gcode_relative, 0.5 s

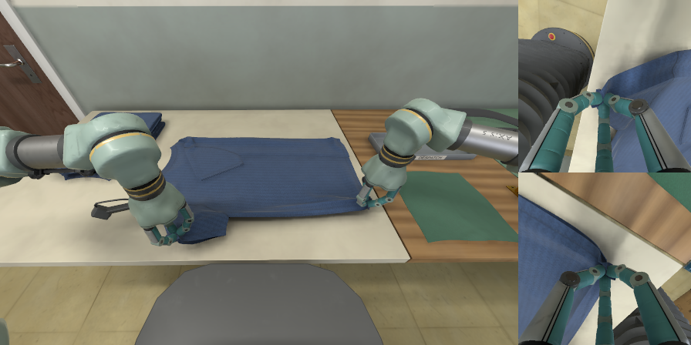R 438 -296 844, 0 0 -100, -100 0 0, 3, tips 0 -7 147, 7 7 147, -9 6 147. L 327 188 877, 0 0 -100, 69 73 0, 2, tips 0 6 147, 8 -7 147, -8 -6 147. Base. Head 0 45. Camera 107 -1 1285, 71 0 -71, 0 -100 0

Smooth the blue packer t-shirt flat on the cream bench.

T1 G91 G1 X-17.6 Y0.4 Z11.9 A0.0 B0.0 C0.0 S31.5
T2 G91 G1 X-12.9 Y-0.6 Z24.1 A0.0 B0.0 C0.0 S30.7
